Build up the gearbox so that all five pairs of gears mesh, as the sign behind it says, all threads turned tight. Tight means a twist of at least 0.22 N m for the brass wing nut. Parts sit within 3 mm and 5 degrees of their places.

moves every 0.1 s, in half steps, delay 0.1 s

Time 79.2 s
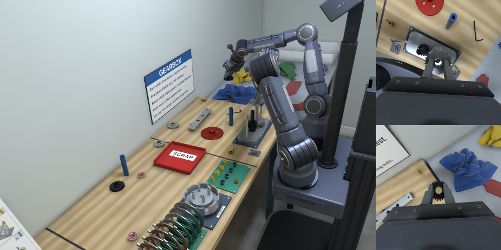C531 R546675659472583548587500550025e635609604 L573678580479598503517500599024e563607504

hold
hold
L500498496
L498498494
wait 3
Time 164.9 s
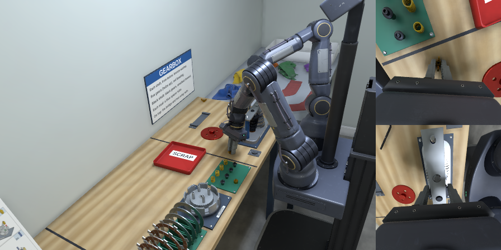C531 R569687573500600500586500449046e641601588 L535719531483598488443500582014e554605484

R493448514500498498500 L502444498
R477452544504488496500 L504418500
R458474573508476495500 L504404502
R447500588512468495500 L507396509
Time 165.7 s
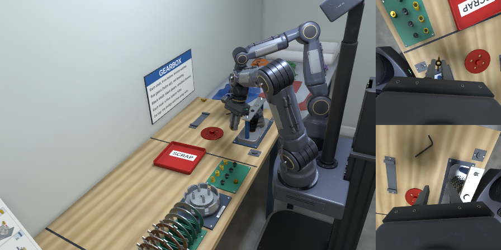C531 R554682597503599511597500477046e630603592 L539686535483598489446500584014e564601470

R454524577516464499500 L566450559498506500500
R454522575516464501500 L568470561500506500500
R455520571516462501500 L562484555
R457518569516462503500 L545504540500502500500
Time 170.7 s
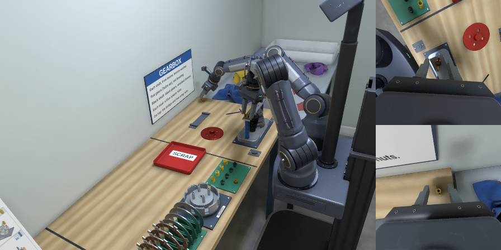C531 R508710672454583531555500583046e605639624 L556682552482598489450500587046e564601483

R500542494500498502500 L454502503516496475500
R500534496 L459502513516494475500
R502518498 L474500524511494483500
R502506500 L488500531505496492500
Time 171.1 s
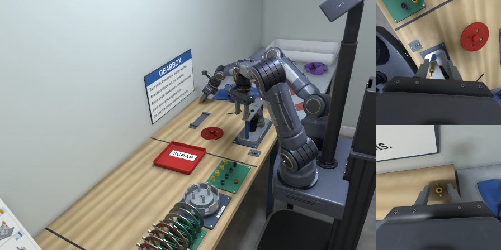C531 R508717671452583530554501584046e604641625 L549683553496600498447500585046e560602479

L499498536502496498500e497504534
L515498535502496500500e503502534
L530498528502494500500
L539500519500494500500
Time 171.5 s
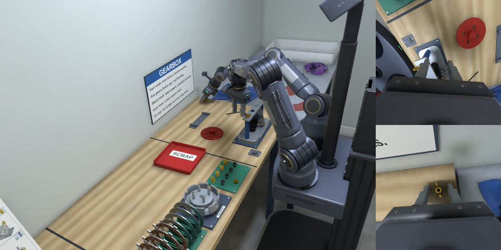C531 R508718671452583530554501584046e604642625 L549683560500600500445500583046e559603485

L544500507500494500500
L541500493
L530498476500496500500
L515498467500494500500
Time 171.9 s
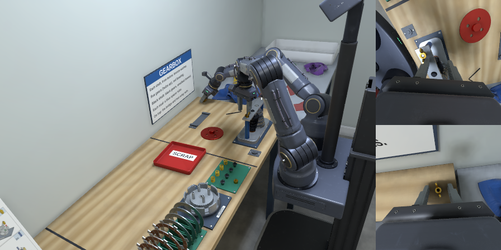C531 R508718672452583530554501584046e604642625 L556683562500600500442500582046e561602486

L503498460500494500500
L487498457500494500500
L473498462
L462500471500496500500
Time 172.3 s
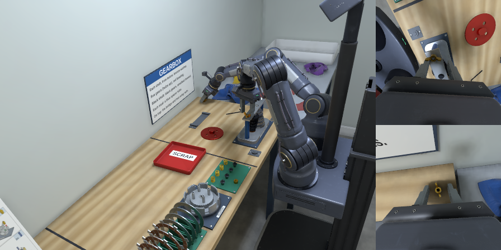C531 R508718672452583530554501584046e604642625 L557683555500600500439500579045e562601480

L457500485500494500500
L462500501500494500500
L471498518500496500500
L482498529500496500500
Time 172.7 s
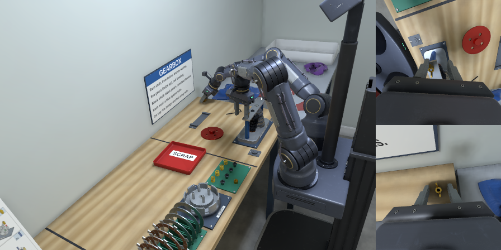C531 R508718671452583530554501584046e604642625 L548683552500600500436500577046e561602479

L497498536500494502500
L513500537
L528500530500496500500
L537498521502496500500
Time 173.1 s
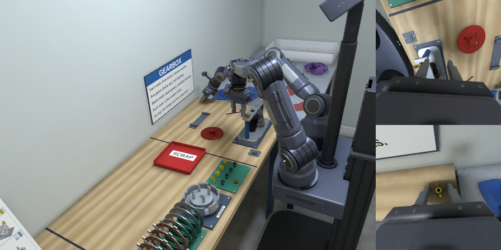C531 R508718671452583530554501584046e604642625 L547683559500600500434500575046e559603484

L539498509502494500500
L538498495500494500500
L530500478500494500500
L519498467
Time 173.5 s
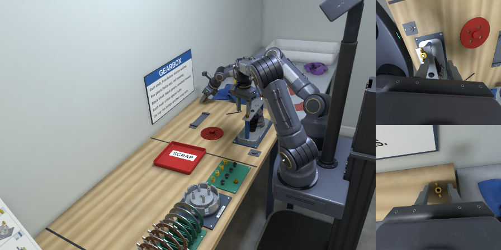C531 R508718672452583530554501584046e604642625 L554683561500600500431500573045e561602486

L505498458500496498500
L489498455500494498500
L475500460500494500500
L462500469500494500500
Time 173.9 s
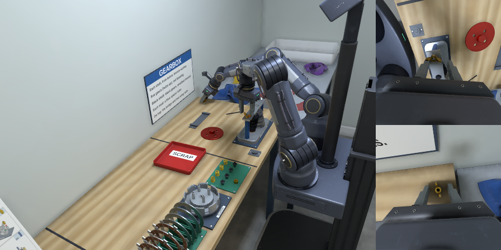C531 R508718672452583530554501584046e604642625 L556683555500600501429500570046e563601480

L461500483498496500500
L462498499498496500500
L471500516500496502500
L480500529502494502500
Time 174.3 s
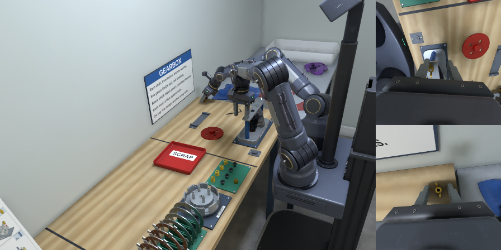C531 R508718671452583530554501584046e604642625 L549683551501600500427501568046e562601477

L495500534500494500500
L511498537
L526498534500496500500
L536498527502494500500
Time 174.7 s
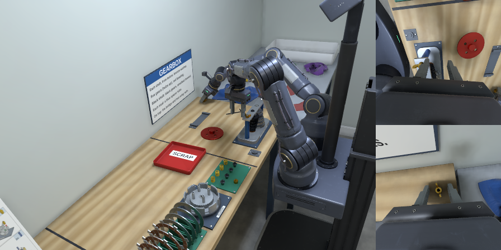C531 R508718671452583530554501584046e604642625 L546683557500600499424501565046e560603484

L539498513502494500500
L538498495502496500500
L532498478500496500500
L523498466500494500500
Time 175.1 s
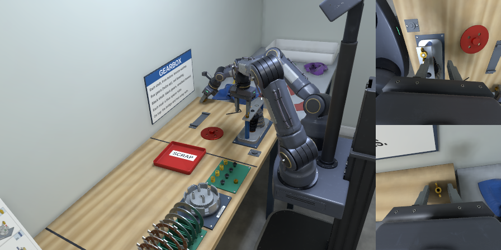C531 R508718672452583530554501584046e604642625 L553683561500600500422500563045e561602486

L507500458500494500500
L491500455500496500500
L477500460500496500500
L466500467500494500500
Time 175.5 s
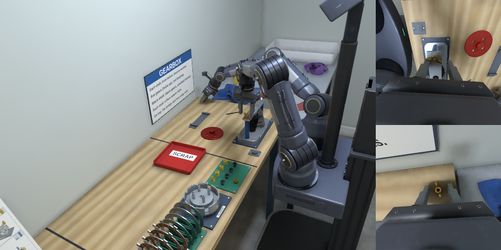C531 R508718672452583530554501584046e604642625 L555683554500600500420500560046e563601479

L459498481
L462498497498496500500
L469500514498496500500
L478500526500494500500
